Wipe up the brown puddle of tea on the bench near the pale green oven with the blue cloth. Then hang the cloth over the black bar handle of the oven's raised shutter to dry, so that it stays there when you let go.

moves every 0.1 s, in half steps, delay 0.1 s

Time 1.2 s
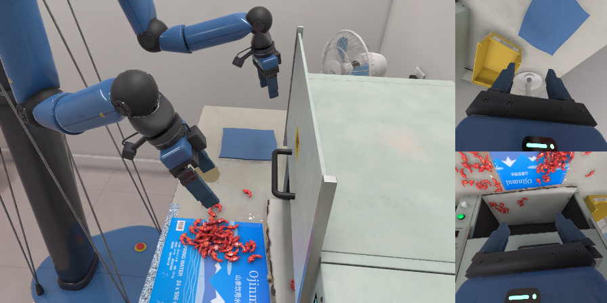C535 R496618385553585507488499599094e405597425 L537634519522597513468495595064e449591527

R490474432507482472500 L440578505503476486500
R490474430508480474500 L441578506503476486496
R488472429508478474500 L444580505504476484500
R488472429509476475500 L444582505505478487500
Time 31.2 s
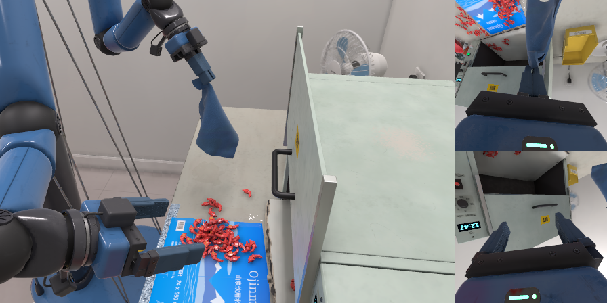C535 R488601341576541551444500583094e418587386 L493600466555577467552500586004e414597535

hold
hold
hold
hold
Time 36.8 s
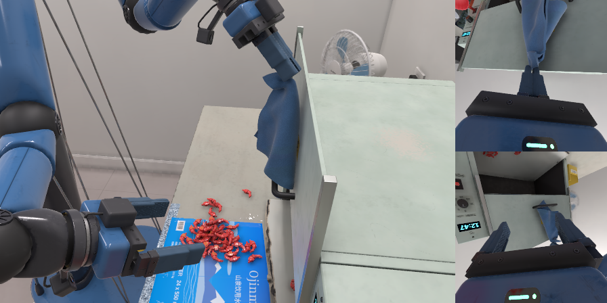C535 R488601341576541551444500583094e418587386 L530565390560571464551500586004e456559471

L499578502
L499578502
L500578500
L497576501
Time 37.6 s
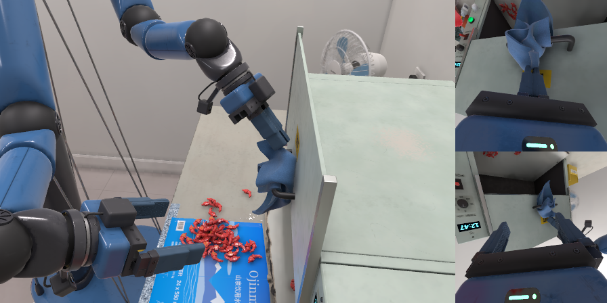C535 R488601341576541551444500583094e418587386 L529599390561571464551500586004e451569478

L450544506
L455556506
L470566504
L486572504
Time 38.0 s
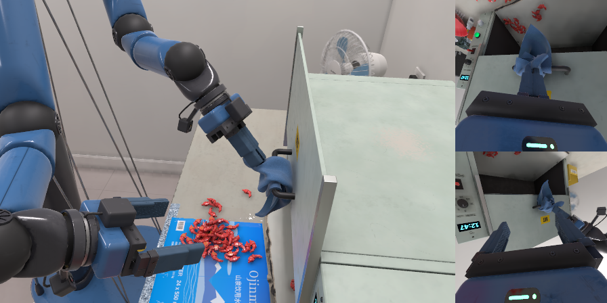C535 R488601341576541551444500583094e418587386 L518610392561571464551500586004e445576482

L497574501
L504576500
L507566499
L505552499
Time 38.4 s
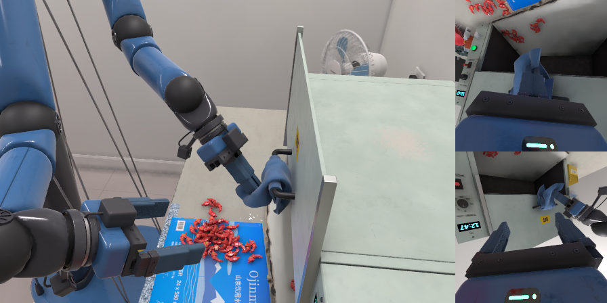C535 R488601341576541551444500583094e418587386 L518627392561571464551500586004e444576483

L503528499
L499510502
L499500502
hold
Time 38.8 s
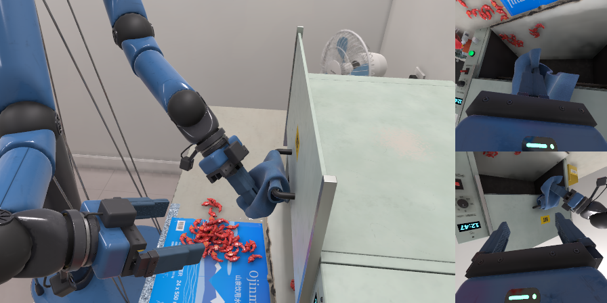C535 R488601341576541551444500583094e418587386 L519632392561571464552500586004e445575481

hold
hold
hold
hold
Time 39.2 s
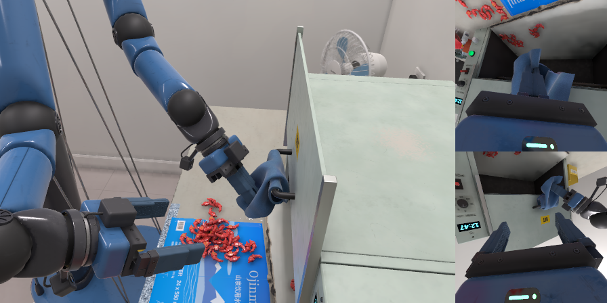C535 R488601341576541551444500583094e418587386 L519632392560571464552500586004e445575481

hold
hold
hold
hold
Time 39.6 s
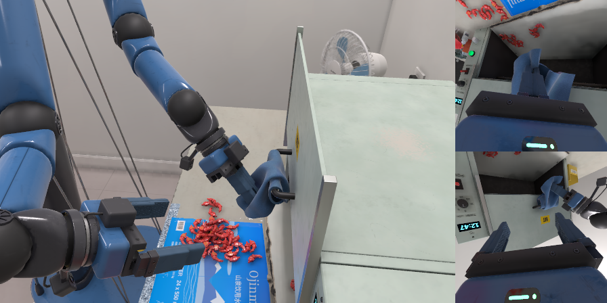C535 R488601341576541551444500583094e418587386 L519632392561571464552500586004e445575481

hold
hold
hold
hold
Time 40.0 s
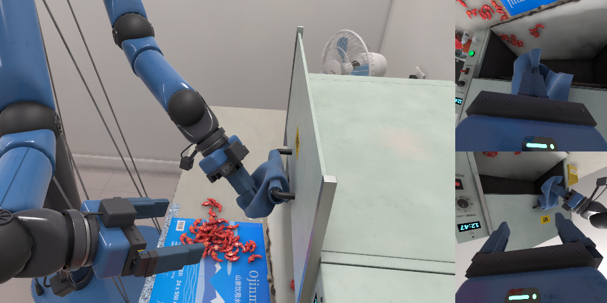C535 R488601341576541551444500583094e418587386 L519632392561571464552500586004e445575481

L500500500500500500523
hold
hold
hold
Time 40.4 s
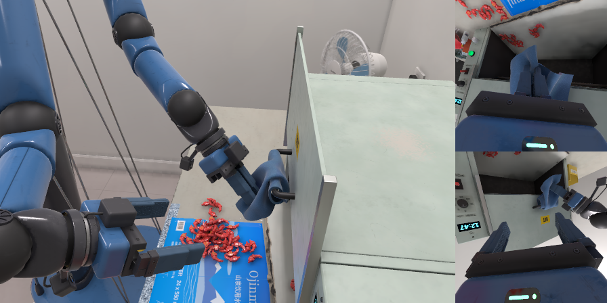C535 R488601341576541551444500583094e418587386 L519632392561571464551500586016e445575481

hold
hold
L496498502500502500508
L480494511500506500500
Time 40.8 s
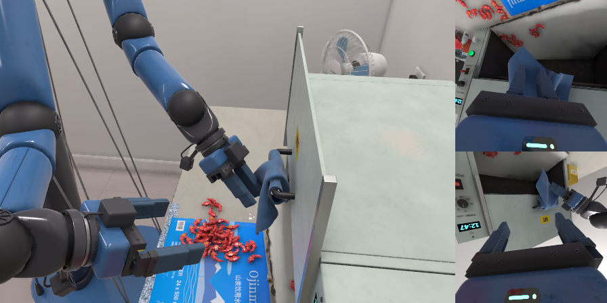C535 R488601341576541551444500583094e418587386 L519632391560571464552500586033e445575481

L462492522500510500511
L454488529500512500500
L452484535500512500518
L453480547498510499500
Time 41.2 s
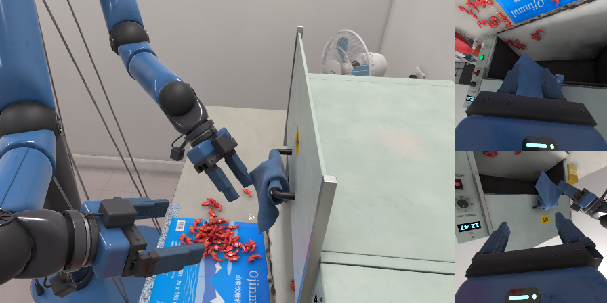C535 R488601341576541551444500583094e418587386 L511630397557571459558500581052e440582489

L453478554498508499523
L453476558500508500500
L455474559500508500517
L464478551500506500500
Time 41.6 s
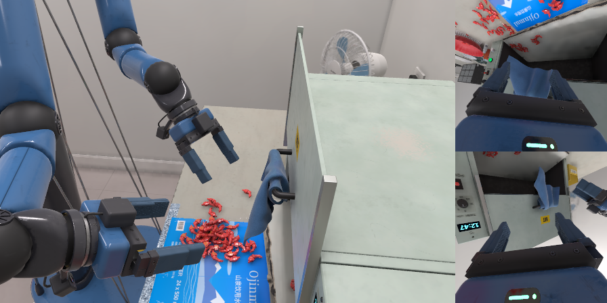C535 R488601341576541551444500583094e418587386 L500625409555571455564500577089e432591504

L474486538500504500500
L486494520
L497498505
hold
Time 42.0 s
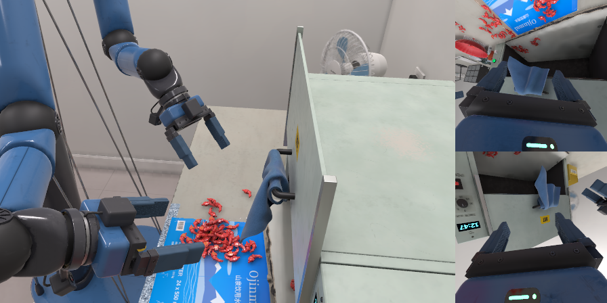C535 R488601341576541551444500583094e418587386 L495622416553570453566500575094e427594513

hold
hold
hold
hold
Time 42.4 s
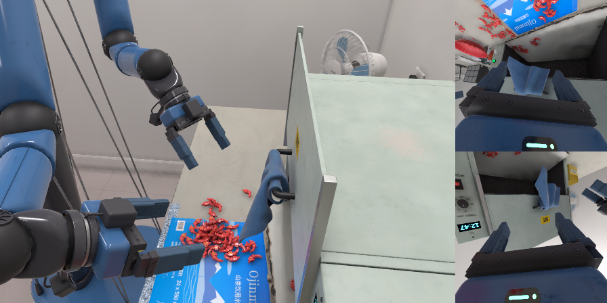C535 R488601341576541551444500583094e418587386 L495622415553571453566500575094e427594513

hold
hold
hold
hold
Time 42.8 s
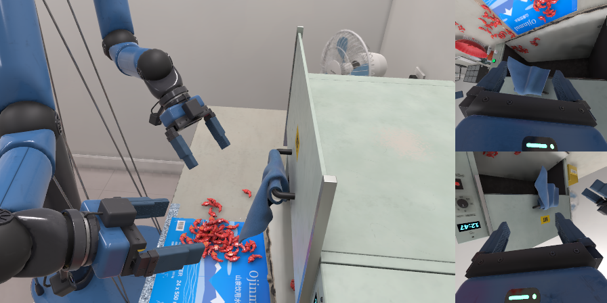C535 R488601341576541551444500583094e418587386 L495622415553571453566500575094e427594513

hold
hold
hold
hold
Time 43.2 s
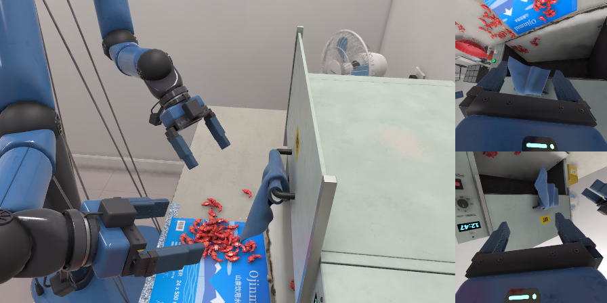C535 R488601341576541551444500583094e418587386 L495622415553571453566500575094e427594513

hold
hold
hold
hold
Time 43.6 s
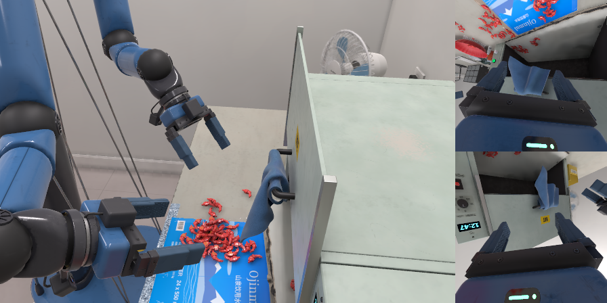C535 R488601341576541551444500583094e418587386 L495622415553571453566500575094e427594513

hold
hold
hold
hold
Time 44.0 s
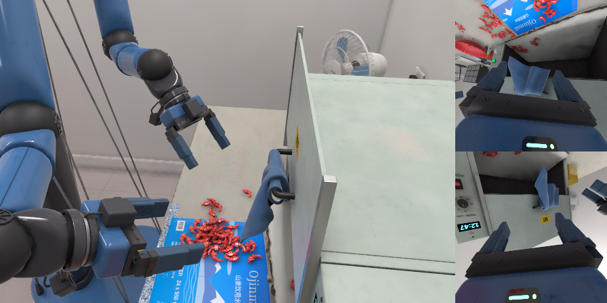C535 R488601341576541551444500583094e418587386 L495622415553571453566500575094e427594513

hold
hold
hold
hold
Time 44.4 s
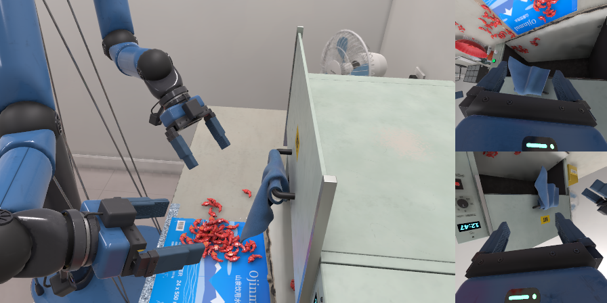C535 R488601341576541551444500583094e418587386 L495622415553571453566500575094e427594513

hold
hold
hold
hold
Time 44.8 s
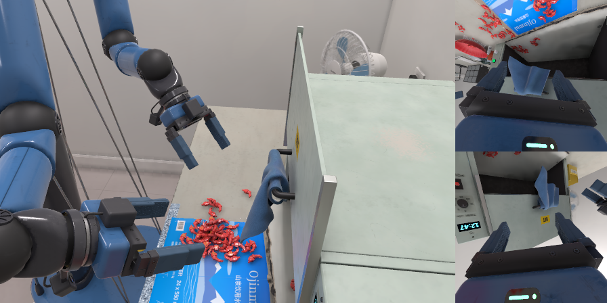C535 R488601341576541551444500583094e418587386 L495622415553571453566500575094e427594513

hold
hold
hold
hold
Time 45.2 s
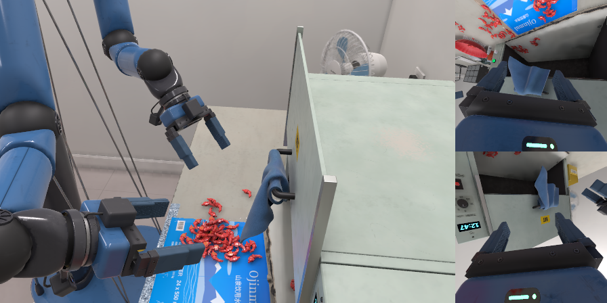C535 R488601341576541551444500583094e418587386 L495622415553571453566500575094e427594513

done
